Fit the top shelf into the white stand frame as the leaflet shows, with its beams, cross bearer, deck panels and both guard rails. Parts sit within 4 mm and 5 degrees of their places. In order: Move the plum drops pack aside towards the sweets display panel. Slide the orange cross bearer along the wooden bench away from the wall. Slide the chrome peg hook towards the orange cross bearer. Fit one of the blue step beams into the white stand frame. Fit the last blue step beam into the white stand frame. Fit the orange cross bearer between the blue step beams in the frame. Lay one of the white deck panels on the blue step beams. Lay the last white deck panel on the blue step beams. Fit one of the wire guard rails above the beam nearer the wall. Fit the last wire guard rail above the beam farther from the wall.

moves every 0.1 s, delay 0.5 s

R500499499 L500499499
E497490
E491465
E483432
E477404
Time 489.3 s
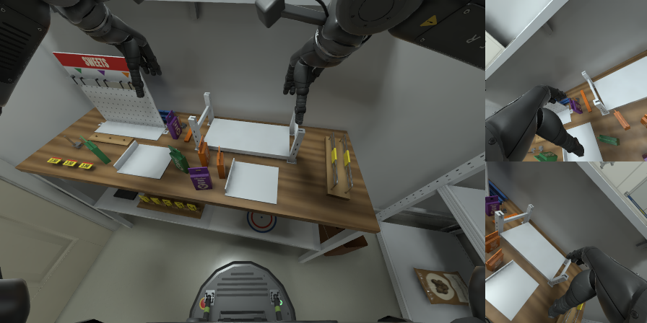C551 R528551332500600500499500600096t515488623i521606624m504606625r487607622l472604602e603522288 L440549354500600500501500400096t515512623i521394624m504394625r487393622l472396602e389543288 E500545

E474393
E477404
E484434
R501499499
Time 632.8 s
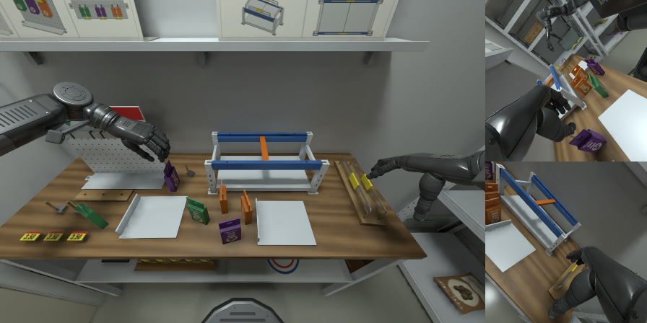C543 R587578305500600500474500597096t515488623i521606624m504606625r487607622l472604602e637555222 L430585340524597507404522516026t515474625i521433625m504433625r487432621l473430610e375545271 E500537

L479537483496502497500
L490523491
L497509497499501500500
hold
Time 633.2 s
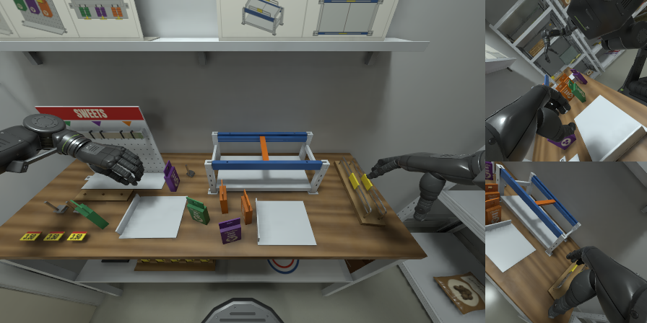C543 R587578305500600500474500597096t515488623i521606624m504606625r487607622l472604602e637555222 L413596326537593496409537519026t515474625i521433625m504433625r487432621l473430610e370552262 E500537

hold
hold
hold
hold
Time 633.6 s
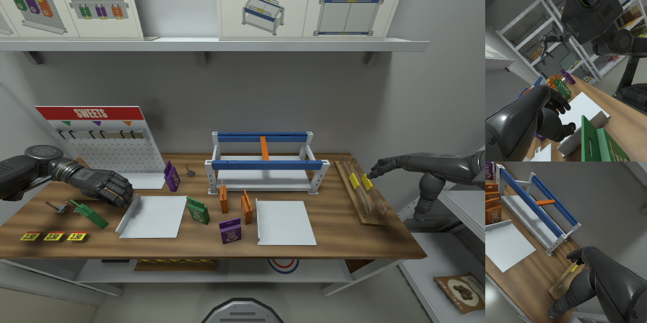C543 R587578305500600500474500597096t515488623i521606624m504606625r487607622l472604602e638555222 L404610319543590490412544519026t515474625i521433625m504433625r487432621l473430610e369558259 E500537

L501499501
hold
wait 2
L500507500
L500515500
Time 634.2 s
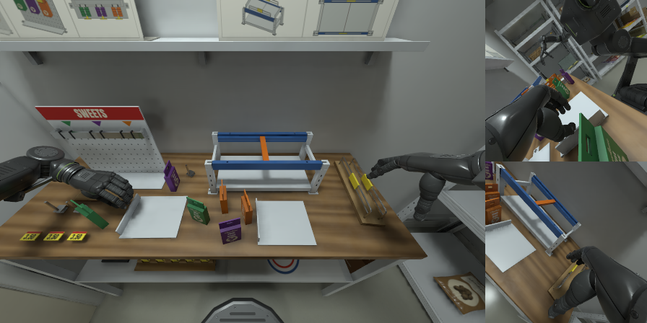C543 R587578305500600500474500597096t515488623i521606624m504606625r487607622l472604602e637555222 L404611318542590489412544519026t515474625i521433625m504433625r487432621l473430610e369558260 E500537

L500524500
L500528500t500497500i500502500m500503500r500502500l500503500
L500524499t500496499i500501500m500501500r500503500
L500514499t500490498i500504499m500502499
L500505500t500499500i500501500m500501500
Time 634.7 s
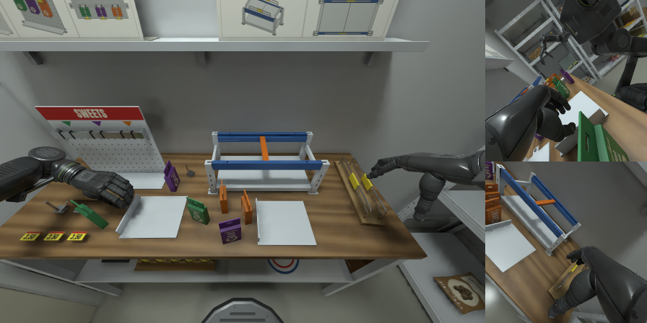C543 R587578305500600500474500597096t515488623i521606624m504606625r487607622l472604602e637555222 L404612319542590489412544519026t515474625i521433625m504433625r487432621l473430610e369558260 E500537

L501501500t500495499i500503500m500502500
Lt500504501i500500501m500501501
L500499500500499500500t500499500i500501500m500501500r500505500l500505500
Lt500502501i500502500m500502500r500501500l500503500
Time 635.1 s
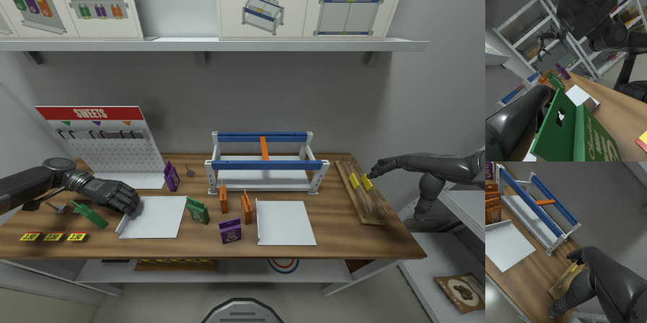C543 R587578305500600500474500597096t515488623i521606624m504606625r487607622l472604602e637555222 L404623318543590489412544519021t515470624i521434625m504434625r487434621l473432610e370562263 E500537

Lt500497501i500505500m500505500r500504500l500506500
Lm500505500r500504500l500506500
Lt500495500i500505500m500505500l500506500
Lt500494500i500506500m500505500r500504500l500506499
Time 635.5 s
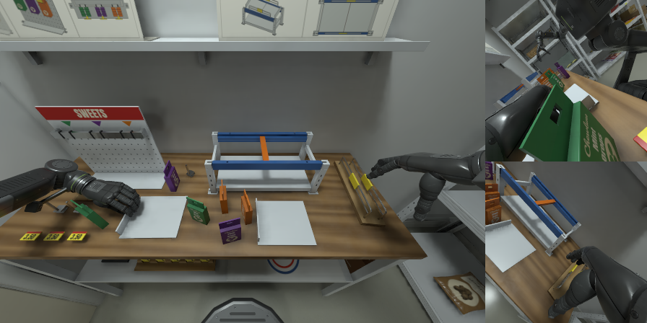C543 R587578305500600500474500597096t515488623i521606624m504606625r487607622l472604602e637555222 L404624318542590489412544519017t515468624i521436625m504436625r487435621l473433610e371563263 E500537

Lt500499500i500506500m500505500r500504500l500506499
Li500501500m500505500r500504500l500504500
Lt500496499i500504499m500501500r500505500l500503500
Lt500488497i500507498m500501499r500506500l500502500
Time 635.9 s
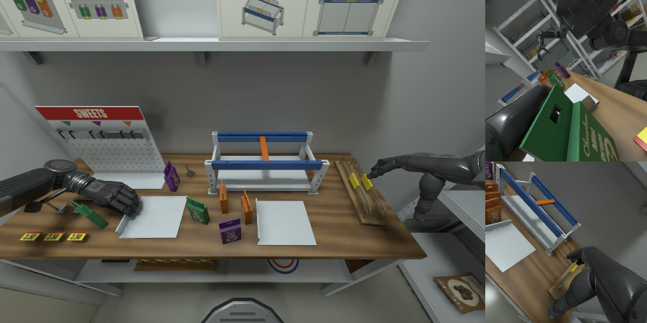C543 R587578305500600500474500597096t515488623i521606624m504606625r487607622l472604602e637555222 L404624319543590490412544519010t515466625i521441626m504441625r487440621l472440610e371563263 E500537

Lt501481494i499510497m500502498r500505500
Lt502479492i499512495m500504498
Li499513495r501503499
L501494500t501480492i499514495m500505498l500502500
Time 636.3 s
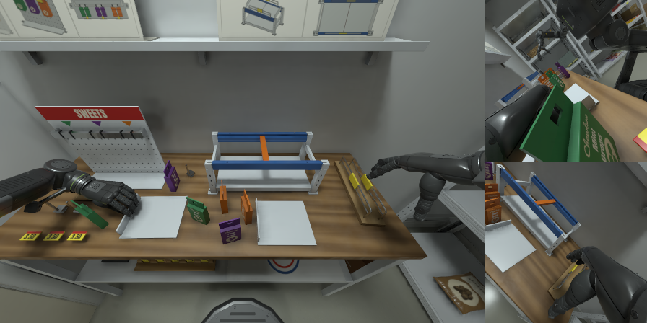C543 R587578305500600500474500597096t515488623i521606624m504606625r487607622l472604602e637555222 L404624319543590489412544519005t515465625i521443626m504447626r487445621l472447609e370563263 E500537

L501488500
L500479500
L500473499
L500474499
L500482500
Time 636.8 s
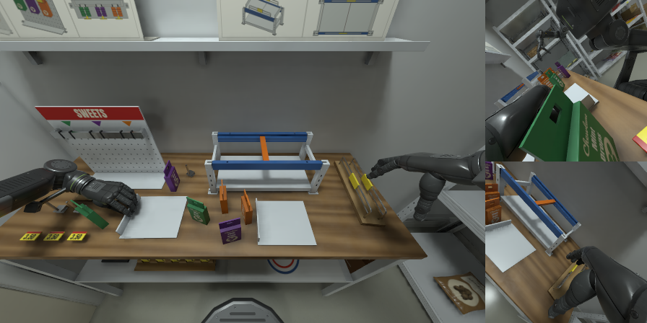C543 R587578305500600500474500597096t515488623i521606624m504606625r487607622l472604602e637555222 L404624319542590490412544519001t516461625i521444626m504447625r487449622l472448609e371563263 E500537

L500491500
hold
Lm501504498l502501500
hold
